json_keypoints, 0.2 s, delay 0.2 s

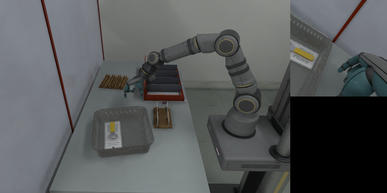R 553 -126 120, 1 16 -99, 99 -10 -1, 45, tips 13 0 104, 13 78 106, 5 37 62. Base. Camera 485 791 731, 1 -83 -55, -100 -1 0
{"arm": {"points": [552.6, -144.8, 238.2, 520.9, -122.3, 120.1, 585.8, -128.8, 119.5], "thumb": [12.9, -0.3, 104.4], "index": [13.0, 78.3, 105.6], "middle": [5.4, 36.6, 62.5]}, "base": [0.0, 0.0, 0.000]}

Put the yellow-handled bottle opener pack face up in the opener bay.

{"arm": {"points": [631.6, -39.9, 204.7, 592.9, -32.0, 86.7, 654.4, -8.9, 86.4], "thumb": [12.8, 0.3, 104.4], "index": [13.0, 78.0, 105.6], "middle": [5.4, 36.6, 62.6]}, "base": [0.0, 0.1, 0.000]}
